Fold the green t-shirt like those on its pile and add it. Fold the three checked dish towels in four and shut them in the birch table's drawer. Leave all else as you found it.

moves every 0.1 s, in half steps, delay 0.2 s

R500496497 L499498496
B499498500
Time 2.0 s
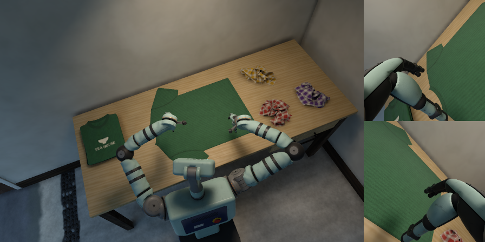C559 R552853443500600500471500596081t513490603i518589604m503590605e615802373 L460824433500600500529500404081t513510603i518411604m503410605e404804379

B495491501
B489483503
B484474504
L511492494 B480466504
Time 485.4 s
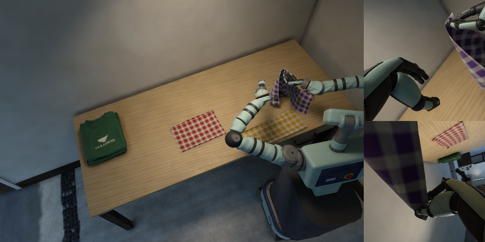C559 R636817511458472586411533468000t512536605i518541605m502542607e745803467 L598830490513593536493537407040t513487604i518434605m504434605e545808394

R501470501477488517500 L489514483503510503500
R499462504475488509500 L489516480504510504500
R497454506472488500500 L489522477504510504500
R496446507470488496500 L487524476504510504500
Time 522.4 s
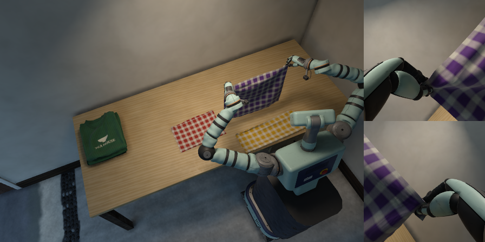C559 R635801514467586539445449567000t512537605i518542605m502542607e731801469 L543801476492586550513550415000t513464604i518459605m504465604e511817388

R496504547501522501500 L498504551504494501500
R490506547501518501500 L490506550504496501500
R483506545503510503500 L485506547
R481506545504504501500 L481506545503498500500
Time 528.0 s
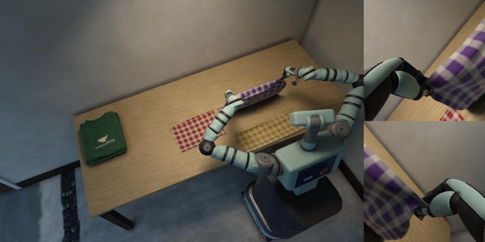C559 R639835514490598517454480586000t512537605i518542605m502542607e728805472 L548835477495598519521520404000t513463604i518459605m504465604e511824391

R510522476494500497500 L508522477493500499500
R510522476494500497500 L508522477493500499500
R508524477494500497500 L511524477493500499500
R508526477494500497500 L510526479
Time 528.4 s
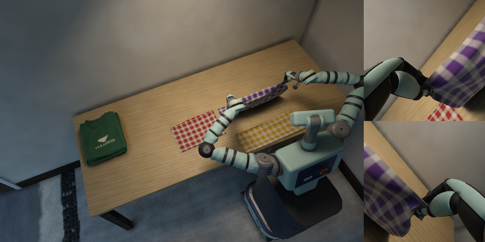C559 R641840509492599514453484587000t512537605i518542605m502542607e730806472 L549840472496599516521516403000t513463604i518459605m504465604e510824388

R510526479496500496500 L508526477496500499500
R510526479496500496500 L508528477493500499500
R508528477494500497500 L510528479493500499500
R507530479494500497500 L510528479494500497500
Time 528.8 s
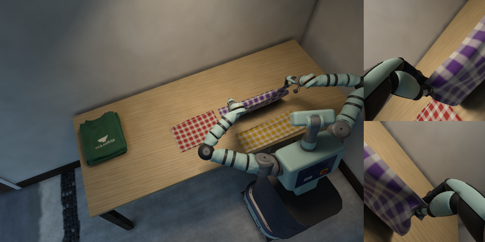C559 R643847505494599510453488587000t512537605i518542605m502542607e732807471 L551847467497599512521512403000t513463604i518459605m504465604e509825385

R508530480494500497500 L508530480494500497500
R508532480494500497500 L508532480494500500500
R508530480496500499500 L508530480494500500500
R506516486 L504516487496500499500
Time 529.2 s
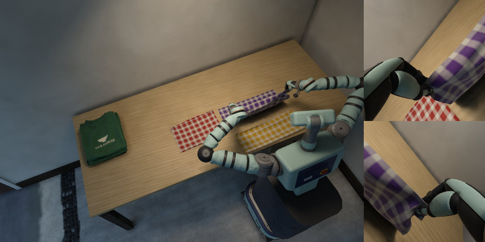C559 R645854500497600506453493588000t512537605i518542605m502542607e733809471 L553854463498600507521507403000t513463603i518459605m504465604e508827383

R503502494499500499500
hold
hold
hold
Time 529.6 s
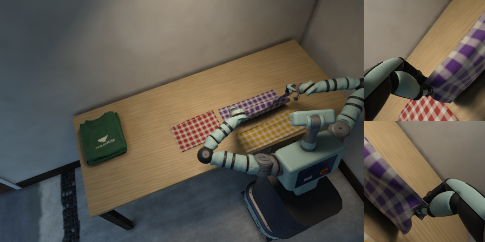C559 R646858498497600504453495588000t512537605i518542605m502542607e733809471 L554857461499600505521505402000t513463603i518459605m504465604e508828382

hold
R501498499 L501498499
R500498500
L501498499
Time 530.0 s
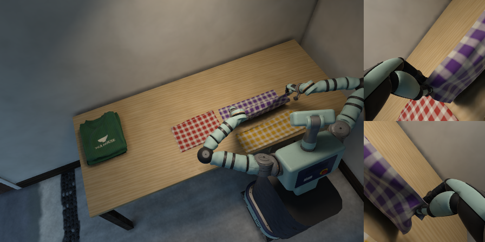C559 R646858498497600504453495588000t512537605i518542605m502542607e733809471 L554857461499600505521505402000t513463603i518459605m504465604e508828382

hold
hold
hold
R501500499494500497500 L501498499493500499500
R500500500487500493500 L500500500486500497500
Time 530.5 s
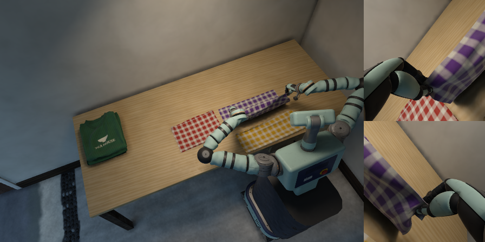C559 R646858499497600504453495588000t512537605i518542605m502542607e733809471 L554858461499600505521505402000t513463603i518459605m504465604e508828382

R499500501483500492500 L500500503483500497500
R500500500483500492500 L501500501482500496500
R500500500484500490500 L500500500482500496500
R500500500484500490500 L500500500482500496500
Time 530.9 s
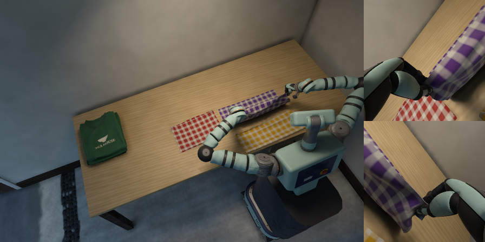C559 R646859499503600493453508588000t512537605i518542605m502542607e730809473 L554858461502600493521493402000t513463603i518459605m504465604e509827387

R500500500486500492500 L500500500483500497500
R500500500486500492500 L500502500483500497500
hold
Re493494501 L501498499497500500500
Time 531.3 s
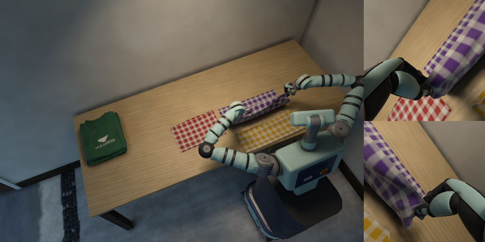C559 R646859499509598483453519586000t512537605i518542605m502542607e727808475 L554859461504598481521481404000t513463603i518459605m504465604e510826391

R501496496500500500500
hold
R501498499
hold
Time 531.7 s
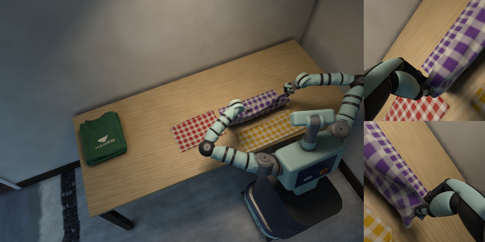C559 R646859498511597480454522586000t512537605i518542605m502542607e726807475 L554859461504597478520478405000t513463603i518459605m504465604e511826391

hold
hold
hold
R496506510 L494506511
R490518524 L489516526
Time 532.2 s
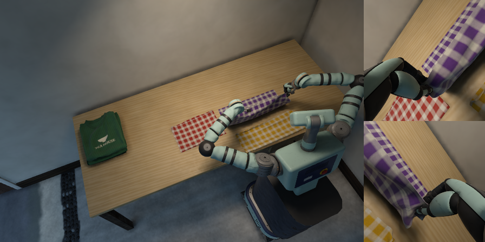C559 R646859499511597480454522586000t512537605i518542605m502542607e726807475 L554859461504597478520478405000t513463603i518459605m504465604e511826391

R489524528 L489520531500502500500
R490522527 L489520531
R492520526501500501500 L487520527501502501500
R490518524 L489518526
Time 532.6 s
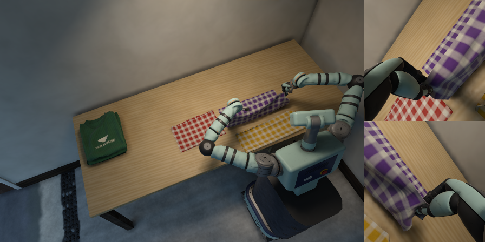C559 R644864504511597480454523586000t512537605i518542605m502542607e723810478 L552863467504597478519477405000t513463603i518459605m504465604e512830395

R492520523501498501500 L489518526503500500500e507530518
R490520524 L489520526503502500500
R490520524 L490520527
R492520523503500500500 L490520527
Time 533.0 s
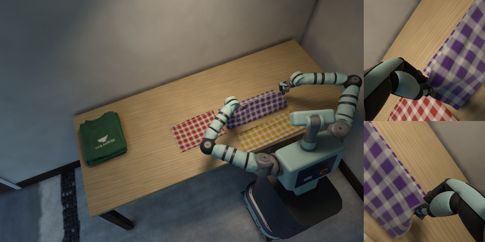C559 R641869510510598481453522585000t512537605i518542605m502542607e720814480 L549868473504598479519478404000t513463603i518458605m504465604e513835398

R493520521 L490520524501502501500
R494518520 L490520521
R492518520501498501500 L492520520
R492520520 L492520523
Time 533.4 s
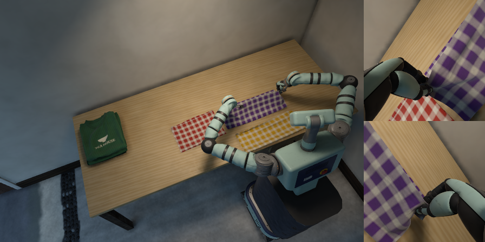C559 R639874515510598481453521585000t512537605i518542605m502542607e717817482 L547873480503598479517479404000t513463603i518459605m504465604e515839402

R493520518 L492520523501502501500
R493522518 L492520520
R493520518 L492522520500502500500
R493520516 L492522520
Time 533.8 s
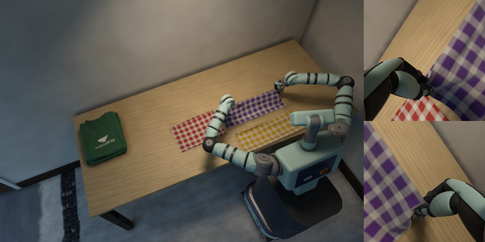C559 R638879520510598482452521585000t512537605i518542605m502542607e714821484 L544878485503598479517479404000t513463603i518459605m504465604e516843405

R493520516500498500500 L493520518
R493518516 L493518518501502501500
R494516514 L493518518
R494516514 L494516517500502500500
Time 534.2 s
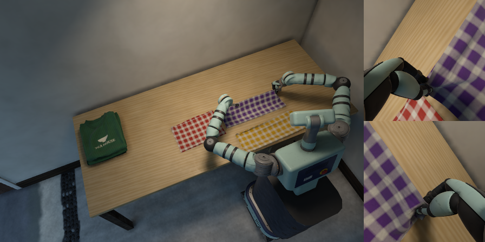C559 R636884524510598481451521585000t512537605i518542605m502542607e711824485 L543884490503598479516479404000t513463603i518459605m504465604e519846407

R494516514 L496516516
R496514513 L494514514503502500500
R496512510 L494512511
R496512510 L496512510500502500500
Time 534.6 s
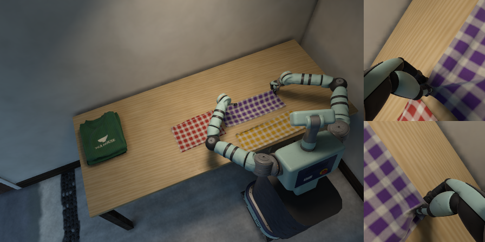C559 R634889528510598482451521585000t512537605i518542605m502542607e709827486 L541888494503598479514479403000t513463603i518459605m504465604e521849410

R496512510 L496512510
R496510510 L497510511
R497508509 L497508511501502501500
R497506506 L497508509
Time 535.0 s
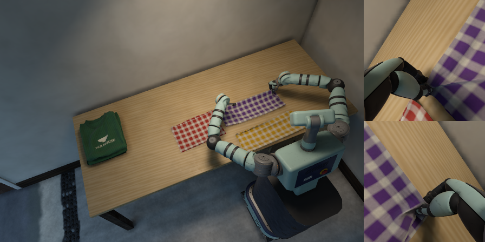C559 R633892531510598481451521585000t512537605i518542605m502542607e706829487 L540892497503598479513479403000t513463603i518459605m504465604e523850412

R497502503
hold
hold
hold
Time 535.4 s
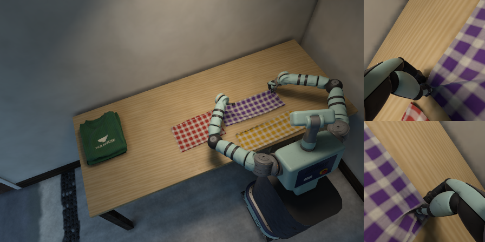C559 R632894532510598482451521585000t512537605i518542605m502542607e705830487 L539893499502598479512479403000t513463603i518459605m504465604e523851413

hold
R501498499t504528485i497482490m502488492 Lt503478488i497519490m501505496
Rt502511494i499495497m501499496 L500496500t502492496i499506497m500494500
Rt501490499i500511500m501511499 Lt500510500i500489500m499479503
Rt500485500i500515501m500513499 Lt500518501i500484500m500479502
Rt501480501i499517500m501513499 Lt500520502i499482500m500481501
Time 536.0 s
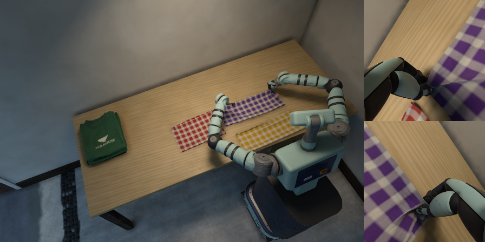C559 R633894532510598482451521585000t513538604i519543605m503545607e705830487 L539893499502598479513479403000t513462603i518458605m503462603e524851413

Rt500487500i499510499 Lt500512501i499490499
Rt500494500i499503499m500503499 Lt500504501i499497500m500497500
Rt500499500m500501500
R501496499 Lt500499500
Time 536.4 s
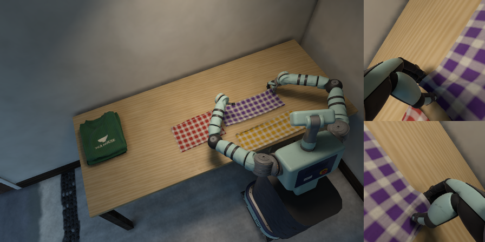C559 R633894532510598482451521585027t513519604i518560605m504559605e705830487 L539893499502598479512479403028t513481604i518440605m503441605e524851413

R503496500
L499496499
R503498500 L497496500
R503498503 L496498501
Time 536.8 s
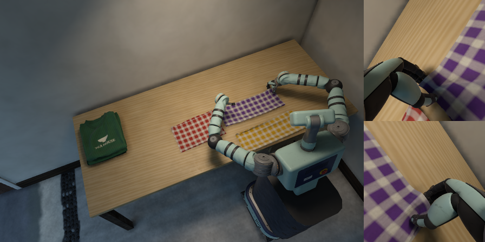C559 R633894533510598482451521585027t513520604i518559605m504559605e705830487 L539893499502598479512479403026t513480605i517441605m503441605e524851413

R504496504 L496498501
R506496506501500501500 L496496501
R507494510 L493494504503500500500
R509492514503500500500 L490492507
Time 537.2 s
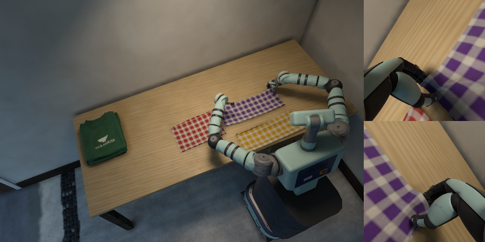C559 R634894534510598482451521585027t513520604i517559605m504559605e706831487 L538893500502598479512479403026t513480605i517441605m503441605e524851413

R510490518504500501500 L486490509503500500500
R510490518 L486488509503500500500
R510488515501500501500 L490486507503500500500
R507482510504498501500 L494482503504500501500
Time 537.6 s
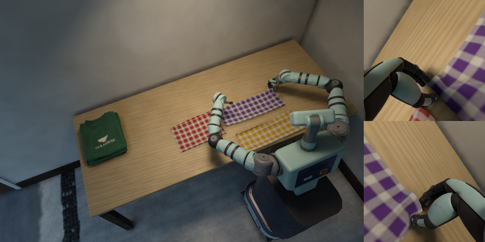C559 R635892538509598484451519585027t513520604i517559605m504559605e706831487 L535892502502598481512481403026t513480605i517441605m503441605e525851414

R503474503506498503500 L499476499504500501500
R500462494506498503500 L504462496506500500500
R500448492506498503500 L510448493507500501500
R500438489506496503500 L511438491507500501500
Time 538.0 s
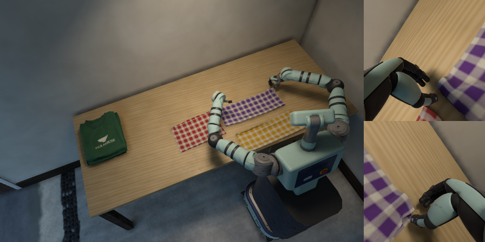C559 R636887540508599487449515585027t513520604i517559605m504559605e708829486 L534887503502599484512484402026t513480605i517441605m503441605e524849414

R498434487504496504500e508470494 L515436490507500501500
R496438482504496504500e504470496 L518436487506502500500
R496442476504494501500 L523442483504504499500
R496444468503490503500 L530444479503504500500
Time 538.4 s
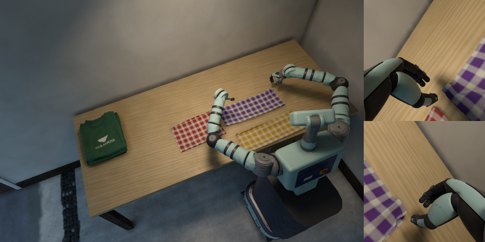C559 R635874537505599491447510584027t513520604i517559605m504559605e711822485 L537874501501599490512490401026t513480605i517441605m503441605e521843412

R495446456503490503500 L537446471503506500500
R494446446501492501500 L544446464503506500500
R492446436501492501500 L549446456503506500500
R491446429501490501500 L553446452503506500500
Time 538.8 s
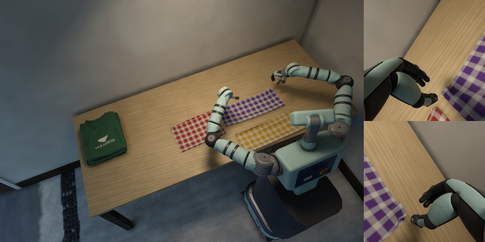C559 R634863529504600494441507580027t513520604i517559605m504559605e715817483 L545863496500600492508492401026t513480605i517441605m503441605e519838410

R491448424501490501500 L559448449503506500500
R494460438501494501500 L548460457
R497480469 L524480479
L507494496
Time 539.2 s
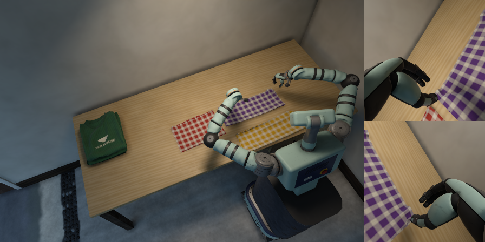C559 R632853514503600497436505577027t513520604i517559605m504559605e719811480 L556852486499600495504495400026t513480605i517441605m503441605e517831407

hold
hold
R501496496500498500500
hold
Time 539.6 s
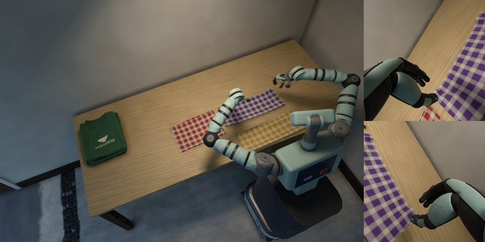C559 R632853514503600496436505577027t513520604i517559605m504559605e719811480 L557852486500600494504494400026t513480605i517441605m503441605e517831407

L501496496
hold
L500496497
hold
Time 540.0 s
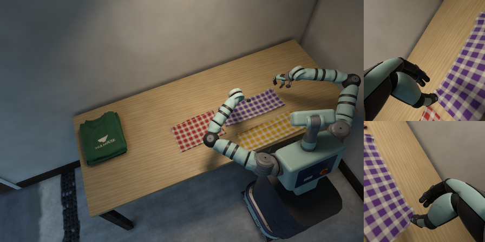C559 R632852513503600496435505576027t513520604i517559605m504559605e719811480 L557852485500600494504494400026t513480605i517441605m503441605e517831407

hold
hold
R501496499 B495499500
B486498500
B476497500
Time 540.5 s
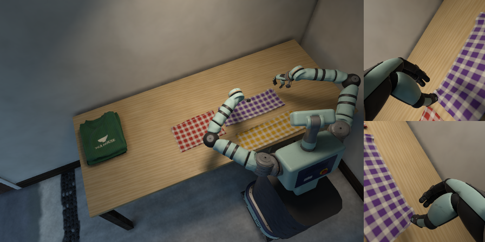C559 R632853513503600496435505576027t513520604i517559605m504559605e719811479 L557852485500600494504494400026t513480605i517441605m503441605e518830406

B466495500
B457493500
B450492499
B444492499
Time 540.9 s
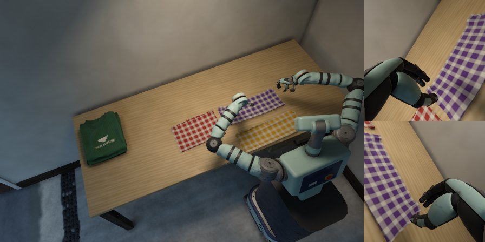C559 R640852500503600496435505576027t513520604i517559605m504559605e727810466 L565852472500600494504494400026t513480605i517441605m503441605e525830393

B439491500
B436490500
B435490499
B434490499
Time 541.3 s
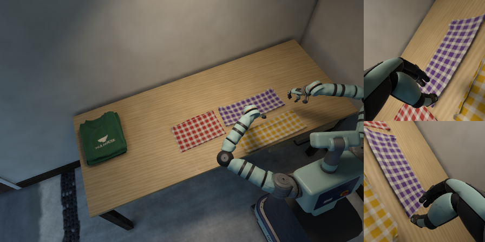C559 R654852478503600496435505576027t513520604i517559605m504559605e740810444 L578852450500600494504494400026t513480605i517441605m503441605e538830371

B435490499
B438491500
B443492500
B449492499
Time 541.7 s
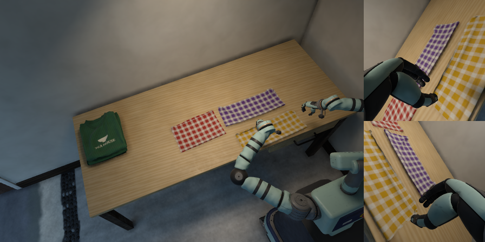C559 R669852452503600496436505576027t513520604i517559605m504559605e755811419 L594852425500600494504494400026t513480605i517441605m503441605e553830347

B456493499
B464494500
B473496500
B483498500
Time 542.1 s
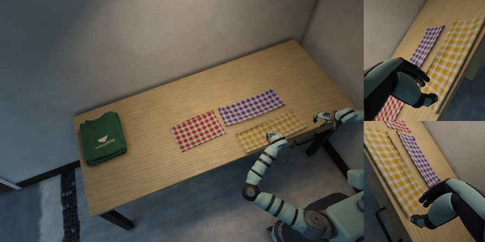C559 R679852435503600496436505576027t513520604i517559605m504559605e765811402 L604852407500600494504494400026t513480605i517441605m503441605e564831330

B493499500
hold
hold
hold
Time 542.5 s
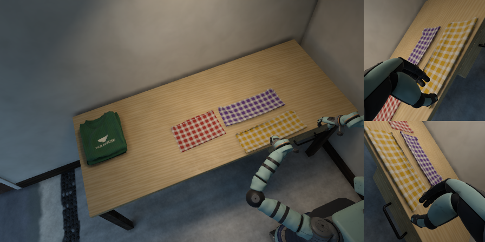C559 R681853432503600496436505576027t513520604i517559605m504559605e767811398 L606852404500600494504494400026t513480605i517441605m503441605e566831326

hold
hold
hold
hold
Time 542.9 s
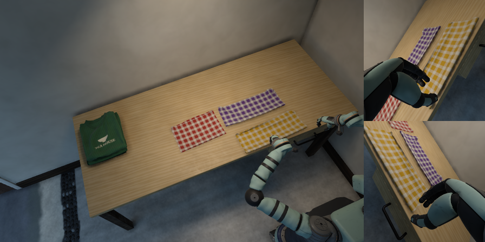C559 R682852431503600496436505576027t513520604i517559605m504559605e768811397 L606852404500600494504494400026t513480605i517441605m503441605e566830326

hold
hold
hold
Rt510505500i501508501m500503501
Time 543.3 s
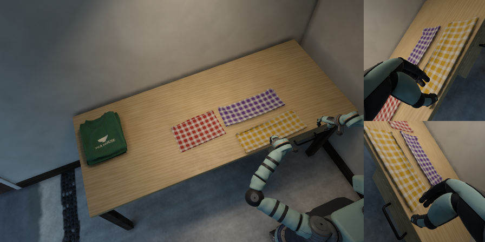C559 R681853432503600496436505576027t513520604i517559605m504559605e768811398 L606852404500600494504494400026t513480605i517441605m503441605e566830326

Rt532520494i502524499m500515503
Rt542536482i503544490m500543499
Rt532548469i504547481m500557486
Rt504551462i503535479m500550478
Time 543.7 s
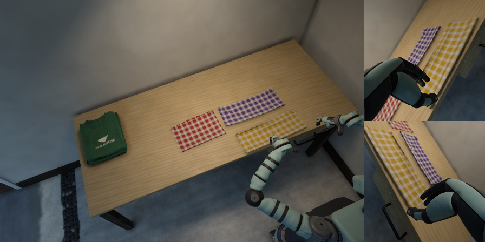C559 R681852432503600496436505576032t543536600i519583604m504577609e768811398 L606852404500600494504494400026t513480605i517441605m503441605e566830326

Rt490536472
Rt493516486i501507493m500511491
Rt498504495i500497502m500501499
Rt502499501i498478511m500485510
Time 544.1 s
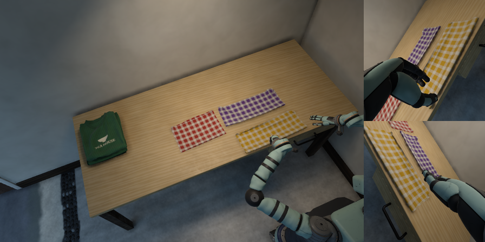C559 R681852432503600496436505576025t551585563i522618584m503627588e768811398 L606852404500600494504494400026t513480605i517441605m503441605e566830326

Rt502497502i497460509m500463513
Rt502496504i498458500m501454505
Rm501463497
hold
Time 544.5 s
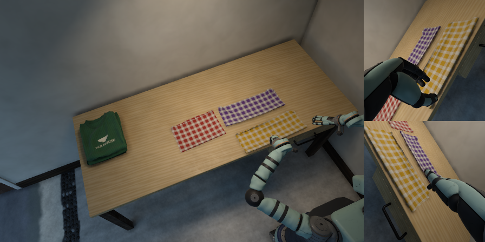C559 R681852432503600496436505576000t553583565i520580593m504592601e768811398 L606852404500600494504494400026t513480605i517441605m503441605e566830326

Rt501499501i500496498m500492496
Rm500496497
L500498497
R500510500e496520507 L500510500e499506504
